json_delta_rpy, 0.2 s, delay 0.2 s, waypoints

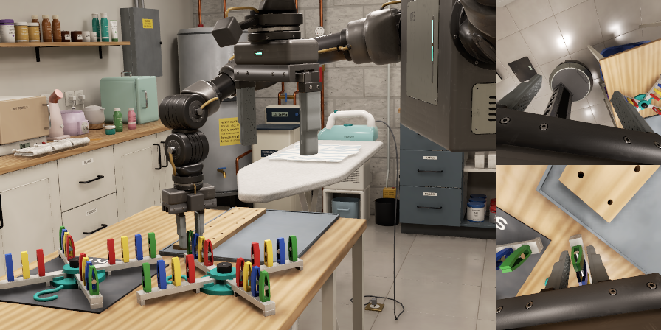R 566 -283 53, 0 0 -100, -87 -50 0, 28. L 384 311 355, 0 0 -100, 60 -80 0, 110. Base. Camera 400 1124 469, 2 -98 -17, -100 -2 -3

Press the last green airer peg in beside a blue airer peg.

{"right": {"position": {"x": 0.0, "y": 0.0, "z": 50.0}, "rotation": {"roll": 0.1, "pitch": -0.2, "yaw": 0.8}}, "left": {"position": {"x": -0.9, "y": 0.7, "z": -0.5}, "rotation": {"roll": 0.1, "pitch": -0.2, "yaw": -0.6}}, "base": {"forward": -0.1, "left": 0.0, "turn_left": 0.0}}
